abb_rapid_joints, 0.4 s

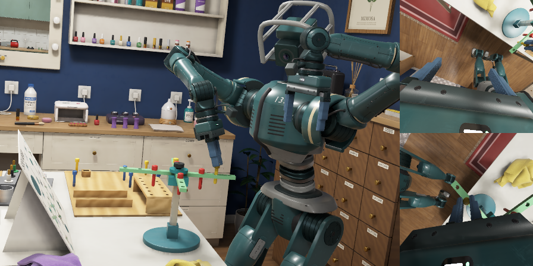R joints 117 6 -109 91 -47 61 125, 375 100 252, -18 29 -94, 81 59 3, 15. L joints 13 128 13 114 -45 96 -153, 297 349 418, 0 0 -100, 0 -100 0, 110. Torso joints 410. Base. Camera 1264 1336 603, -54 -82 -17, -84 54 10
T_ROB_R: MoveAbsJ [116.5,5.7,-109.2,91.3,-47.4,61.2,125.0], vmax, fine, tool0;
T_ROB_R: g_MoveTo 15.4;
T_ROB_L: MoveAbsJ [12.8,128.3,12.7,114.2,-44.5,95.9,-153.4], vmax, fine, tool0;
T_ROB_L: g_MoveTo 110.0;
Set_torso [410.3];
Set_base [0.0,0.0,0.0];

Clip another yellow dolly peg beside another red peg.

T_ROB_R: MoveAbsJ [115.7,5.5,-110.0,91.6,-48.2,60.0,125.1], vmax, fine, tool0;
T_ROB_R: g_MoveTo 0.4;
